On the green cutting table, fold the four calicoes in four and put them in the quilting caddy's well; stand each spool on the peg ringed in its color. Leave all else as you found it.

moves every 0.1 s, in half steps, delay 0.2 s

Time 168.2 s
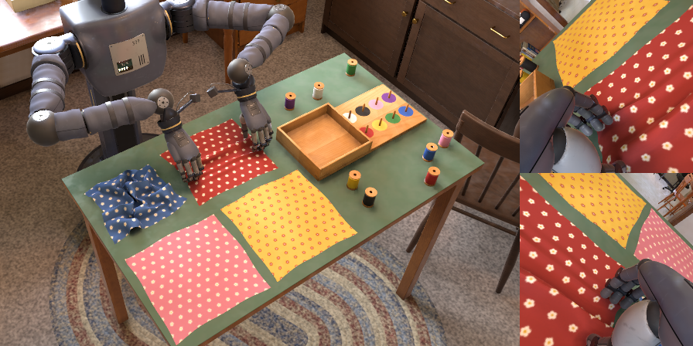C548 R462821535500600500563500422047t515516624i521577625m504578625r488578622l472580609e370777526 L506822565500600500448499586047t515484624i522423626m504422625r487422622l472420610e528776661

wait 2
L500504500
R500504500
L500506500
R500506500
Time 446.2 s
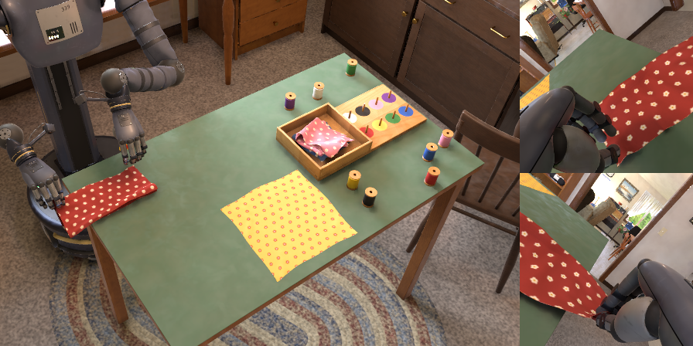C548 R376821500533588467562453437000t512542624i517551626m504551625r487547622l472549609e266782537 L417813536501598482459517589009t515464623i521441625m504440625r487439622l472437609e441811627

L515506475511512506500t500503501e507482486
L514510477513512506500e505484487
L512514477513510506500e503486486
L512518477511510506500
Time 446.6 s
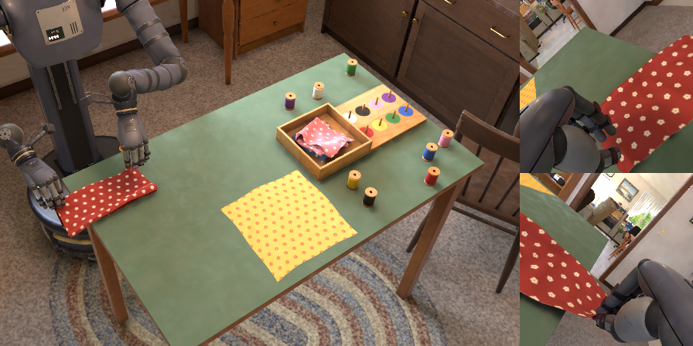C548 R376821500533588467562453437000t512542624i517551626m504551625r487547622l472549609e266782537 L420813531496599490466508594012t515467625i521440626m504439626r487439622l472437609e444805623

L512520479511510506500
L510520482511510506500
L509522486510510508500
L506526487510510508500
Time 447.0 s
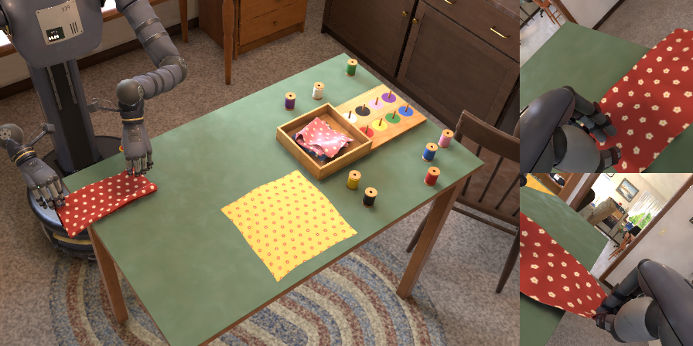C548 R376821500533588467562453437000t512542624i517551626m504551625r487547622l472549609e266782537 L422816527491600499473498596012t515467624i521440626m504439626r487439622l472437609e444802619

L506526489511510506500
L504522493508508503500
L504518495
L501514496
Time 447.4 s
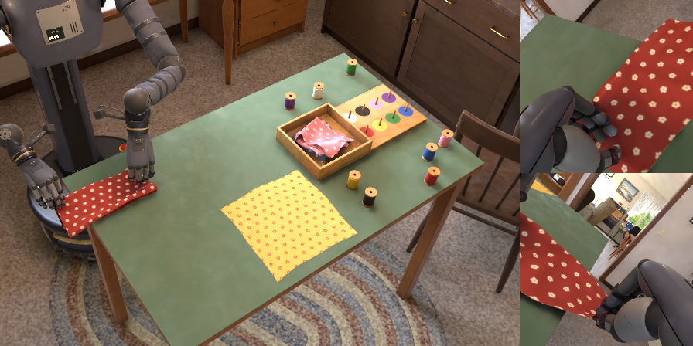C548 R376821500533588467562453437000t512542624i517551626m504551625r487547622l472549609e266782537 L423820526486599508481489598012t515467624i521440626m504439626r487439622l472437609e444800617

L501514496
L501512496
L503510499
L503510499
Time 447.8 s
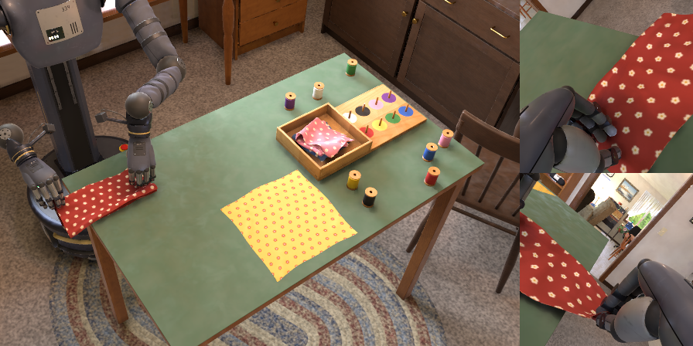C548 R376821500533588467562453437000t512542624i517551626m504551625r487547622l472549609e266782537 L423823525486599509482488598012t515467624i521440626m504440625r487439622l472437609e443800617

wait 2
R505504498 L504510499
R507504498 L508512501
R511504499 L512512502
R514504503e498494499 L516510503m500497501
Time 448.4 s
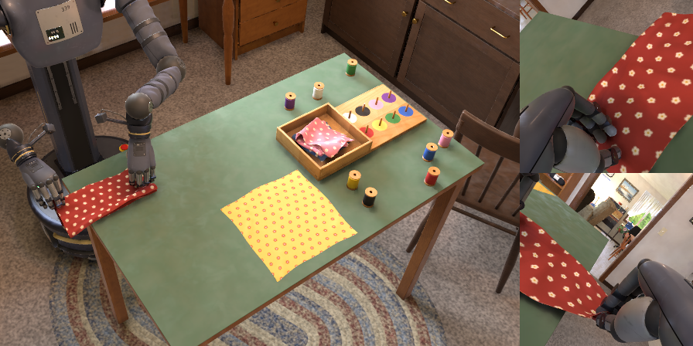C548 R376821500533588467562453437000t512542624i517551626m504551625r487547622l472549609e266782537 L423823525486599509482489598012t515467624i521440626m504441625r487439622l472437609e443800617

R516504503e501496498 L520510503
R516504501 L522510503m500497502
R516506501 L522510503m500497502r500499500
R516504501 L522510503m500496502
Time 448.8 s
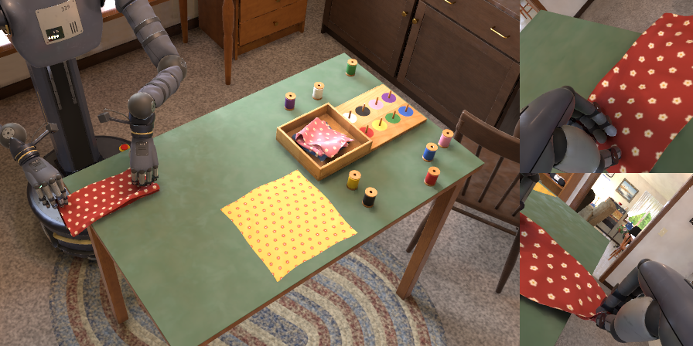C548 R378821501533588466562453437000t512542624i517551626m504551625r487547622l472549609e268783536 L425823526486599509483489598011t515467624i521440626m504441624r487440622l472437609e444800618

R518504504 L522510503m500496502
R518504502 L522510503
R516504501 L520510503
R515504501 L518510502m500496503
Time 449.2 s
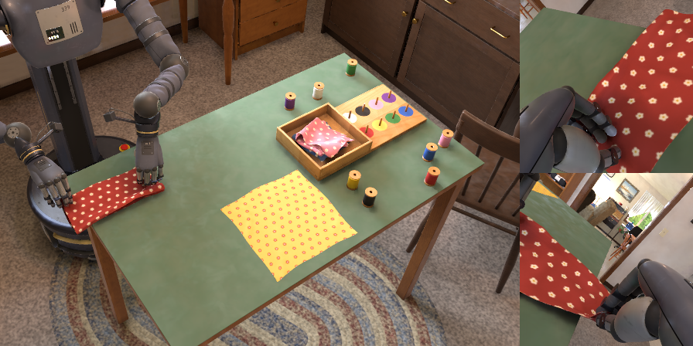C548 R381821502533588467562453437000t512542624i517551626m504551625r487547622l472549609e271785535 L429823527486599509483489598011t515467624i521440626m504441625r487439622l472437609e446800619

R513504500 L516510501m500495503
R509504499t505523491l500501500 L513512500
Rt504515494i503491497m500497498r500504500l499504501 L508512501m499495502
Rt503501498i503501499m500505499r500507500l499510501 L506512500
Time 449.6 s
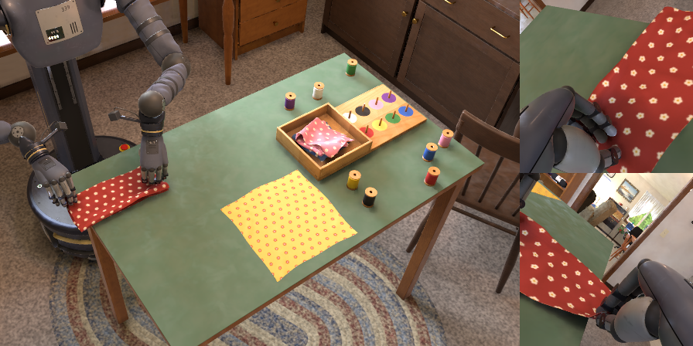C548 R384821503533588467562453437000t512542624i517551626m504551625r487547622l472549609e274787535 L431823528486599509483489598011t515467624i521440626m505441625r487439622l472437609e447800620

Rt502491500i502505499m500510500r500511500l501511500
Rt502490500i501512500m501511500r501507500l500510500 Lm499495503
Rt502489501i501513500r500508500l500506500 Lm499494503
Rt500495500i501507500m500503500r500506500l500505500
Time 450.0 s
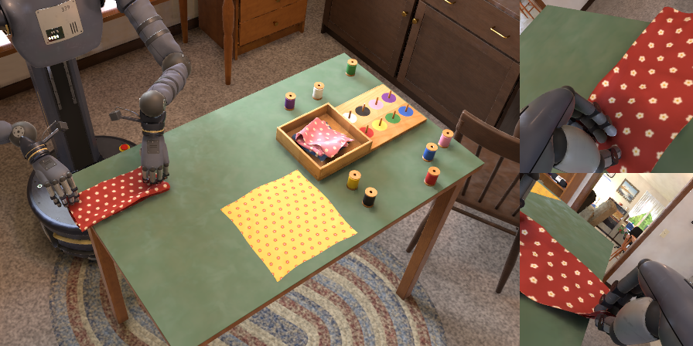C548 R384821503533588467562453437000t514540624i520553625m504556625r487554621l472557610e274787534 L432823528486599509483489598012t515467624i521440626m504440625r487439622l472437609e447800620

Rt500499500i500501500
hold
hold
hold
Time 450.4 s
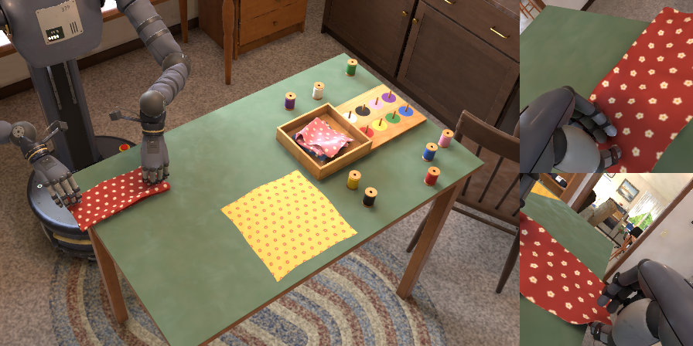C548 R384821503533588467562453437018t515530624i521564625m504563625r488562621l472565609e274787534 L432823528486599509483489598012t515467624i521440626m504440625r487439622l472437609e447800620

R502504501502500501500 Lm500493503
R499502504504500501500
R496500507505500504500
R494496511506500506500
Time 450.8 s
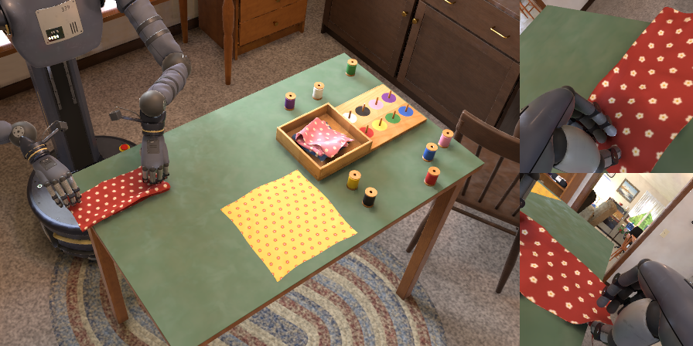C548 R384821504533589467562454437017t515531624i521563625m504563625r488563621l472565609e274787534 L432823528486599509483489598012t515467624i521440626m504440625r487439622l472437609e447800620

R492494512508500507500
R492490512509500505500 L505510498502500501500
R493486508509500505500 L507502498502506501500
R496482507507500504500t500496500i500504500m500504500r500504500l500504500 L509490499501512498500
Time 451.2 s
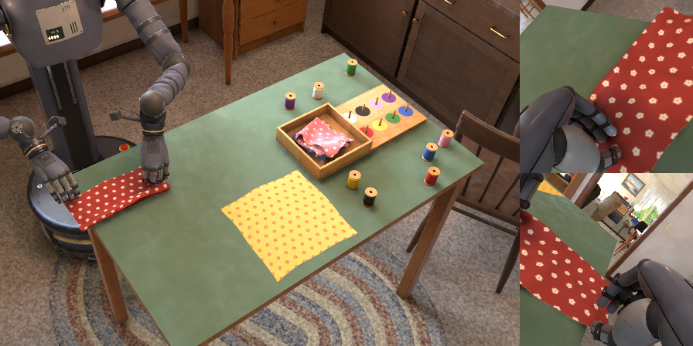C548 R382820506530591470563458435017t515531624i521563625m504563625r488563621l472565609e273785534 L432823528486599509483489598012t515467624i521440626m504440625r487439622l472437609e447800620

R496484501503492503500t500487500i500513500m500512500r500513500l500511500 L515472501499514497500
R494486494499484497500t500484500i500516500m500514500r500513500l500513500 L522456503497516497500t500504500i500496500m500497499r500497500l500497500
R490486486498482495500m500512500r500511500l500511500 L535450508497516497500t500512500i500488500m500493498r500488500l500488500
R486484480498482495500r500506500l500507500 L547450512497516497500t500514500i500486500m500492498r500488500l500487500
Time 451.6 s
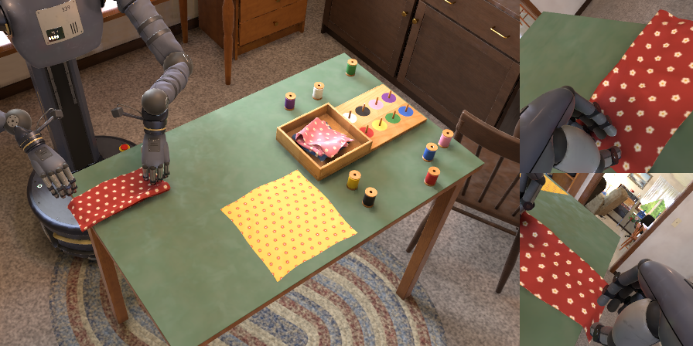C548 R380816508527593475566463434026t515526625i521567625m504568625r488568622l472570609e271781533 L434820528488599510489489599015t515467624i521440626m504434628r487439622l472437609e449798620

R486486474498480495500 L556458515498514499500r500490500
R487490470498480495500 L562462515498514499500m500497499
R488494468498480495500 L566468516499516497500
R488494468498482495500 L566472516499516497500
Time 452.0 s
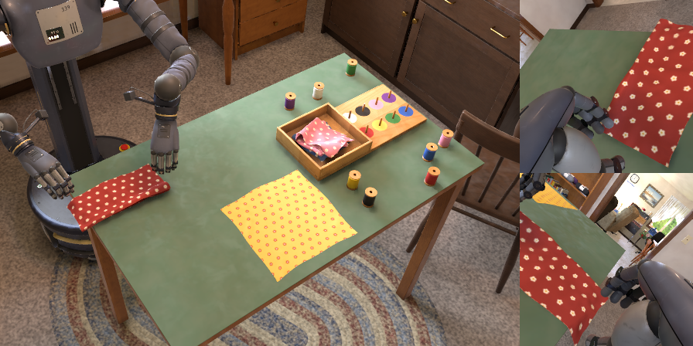C548 R378812505534591478573459445050t515515624i521579625m504579625r487579622l472581610e265775535 L442809531491599508500492600038t515480625i521426626m504426626r487427622l472424609e455793621

R488498466498482495500 L568476517499516497500
R489500464498480495500 L568478517497514497500
R491502465498482495500 L566482516497514497500
R493502466497484497500e490456499 L564486516499514497500
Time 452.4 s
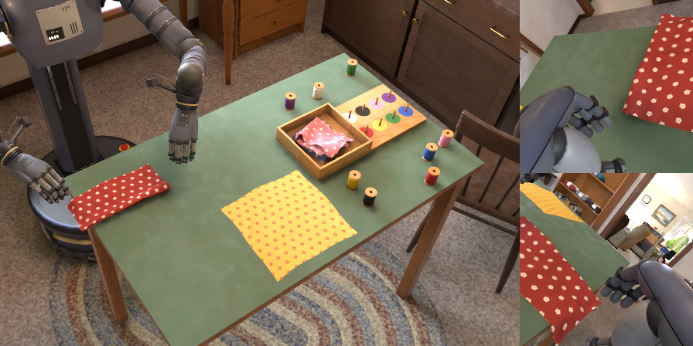C548 R375810499540590481578456456050t515514624i521579625m504579625r487579622l472582610e261769535 L456802536494600508512493599041t515481624i521425626m504425625r487425622l472423609e460788624

R494504468497484497500e492462499 L557490513499512497500
R496504469497488497500 L550494509498510499500
R496508475499490497500 L544496507498508499500
R498508476499488497500 L544496509499508497500
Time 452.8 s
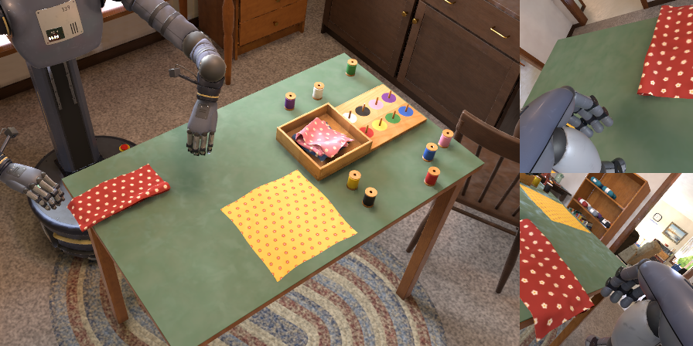C548 R374810493545588484582452468050t515514624i521579625m504579625r487580622l472582610e262763534 L469798540497600507521494597041t515481624i521425626m504425625r487425622l472423609e464783627

R498510470498484495500 L550494509499512497500
R501510466498482495500 L552496509499514497500
R502510471496480494500 L542500506497516497500
R503506480496482494500 L531502502497514497500
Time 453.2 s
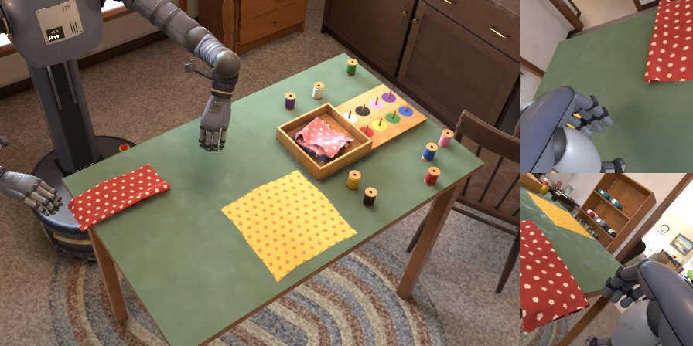C548 R373811488549587487583450476050t515514624i521579625m504579625r487580622l472582610e263767533 L478796542499600505529495596041t515481624i521425626m504425625r487425622l472423609e466779627

R501506490
hold
L503502497
hold
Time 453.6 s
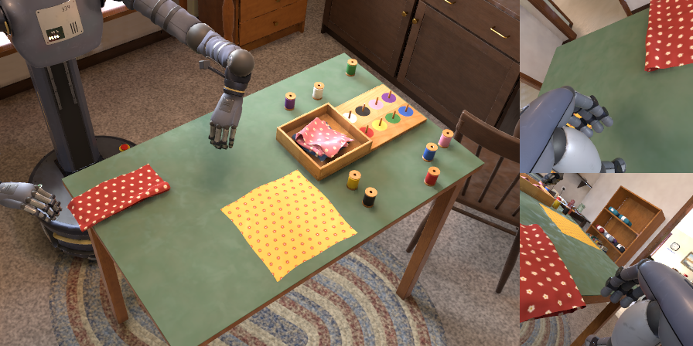C548 R373812484553585491583447486050t515514624i521579625m504579625r487580622l472582610e266773533 L485796544501600504537496593041t515481624i521425626m504425625r487425622l472423609e467776627

hold
hold
L504504495
R501502496
L504504493
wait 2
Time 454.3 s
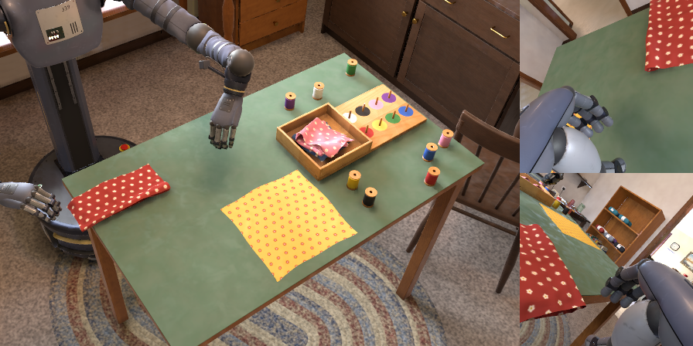C548 R373811484553585491583447486050t515514624i521579625m504579625r487580622l472582610e266773533 L485796544501600504537496593041t515481624i521425626m504425625r487425622l472423609e467776627

L503502497
R501504498 L503502499
R499504502 L501504503 B502500500
R496504505 L498504506 B505500500
R493504508 L496504507 B507500500
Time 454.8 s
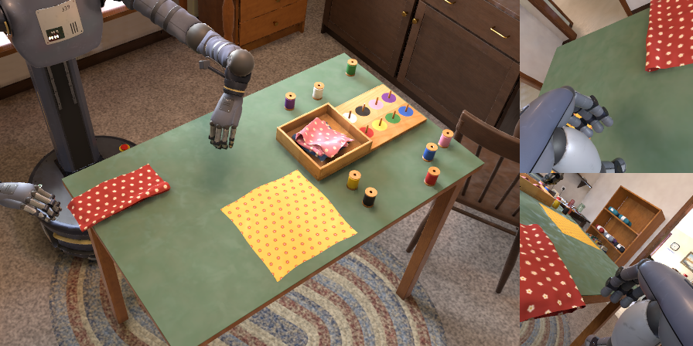C548 R373812484553585491583447486050t515514624i521579625m504579625r487580622l472582610e266773533 L485796544501600504537496593041t515481624i521425626m504425625r487425622l472423609e467776627

R492504512 L495504509 B509500500
R490504516 L491504514 B511500500
R488502517 L488504517 B513500500
R485504518 L487504519 B514500499
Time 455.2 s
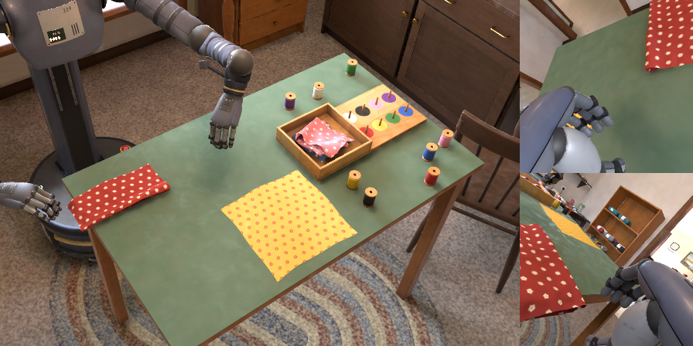C548 R373812484553585491583447486050t515514624i521579625m504579625r487580622l472582610e266772532 L485796544501600504537496593041t515481624i521425626m504425625r487425622l472423609e469778627

R484504522 L485504518 B515500499
R481504523 L483502519 B515500499
R484502522 L483504524 B516500500
R486502523 L485504525 B516500500
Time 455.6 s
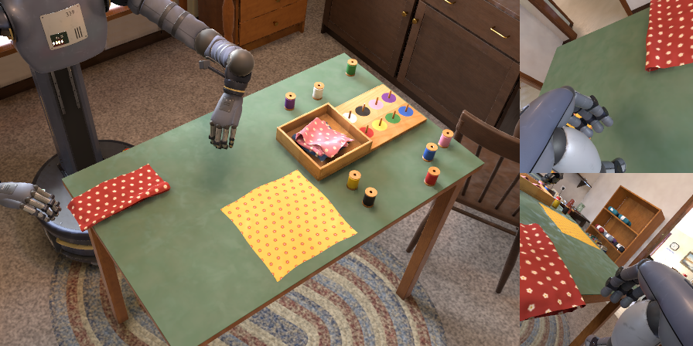C548 R373812484553584491583447486050t515514624i521579625m504579625r487580622l472582610e264770530 L485796543501600504537496593041t515481624i521425626m504425625r487425622l472423609e474782627

R485502525 L486504523 B516500500
R486504523 L486502523 B516500501
R489502520500498500500 L488502523e512508540 B516500502
R492502516 L489504520 B514500502
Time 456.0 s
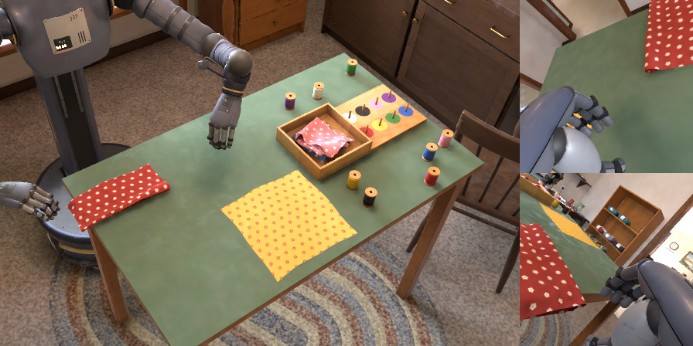C548 R372812485553584491583447486050t515514624i521579625m504579625r487580622l472582610e263767529 L484796543501600504537496593041t515481624i521425626m504425625r487425622l472423609e478785627

R492502518 L490504518 B513500500
R487500521 L485502518 B511500498
R480498523 L483498519 B508500498
R482498517 L484496516 B505500499
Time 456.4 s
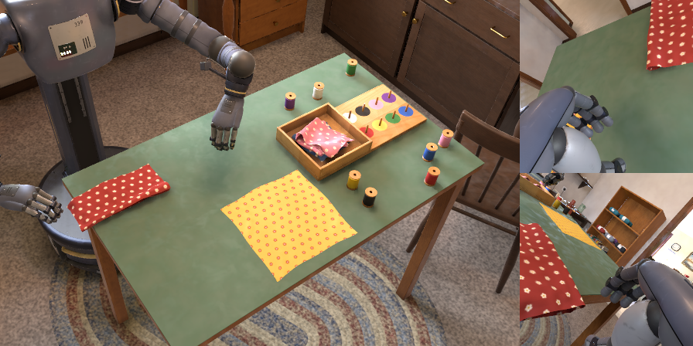C548 R374812483553585492584447487050t515514624i521579625m504579625r487580622l472582610e263764526 L486796542501600504537496593041t515481624i521425626m504425625r487425622l472423609e483787629

R491500508 L493498508 B503500499
R502504501
R504504499 L506506502
hold
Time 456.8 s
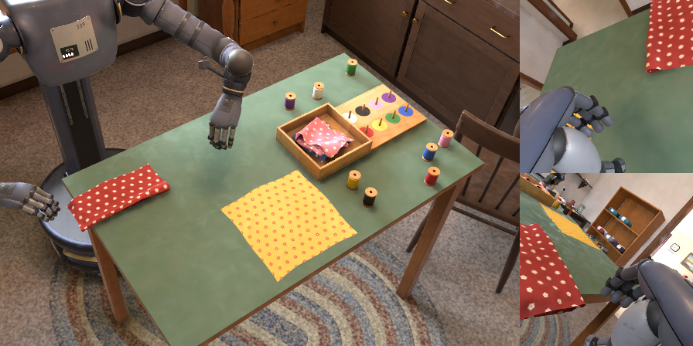C548 R372811484553584491583446487050t515514624i521579625m504579625r487580622l472582610e262760526 L484795543501600504537496593041t515481624i521425626m504425625r487425622l472423609e485788628

hold
hold
L501504498
hold
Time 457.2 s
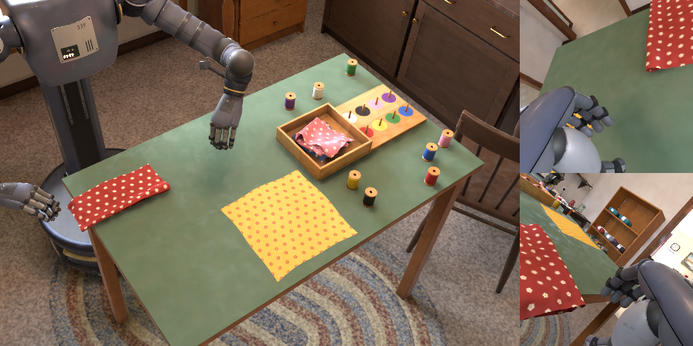C548 R373811484553584491583446487050t515514624i521579625m504579625r487580622l472582610e262760526 L485796543501600504537496593041t515481624i521425626m504425625r487425622l472423609e485788629

R502502501
hold
hold
hold
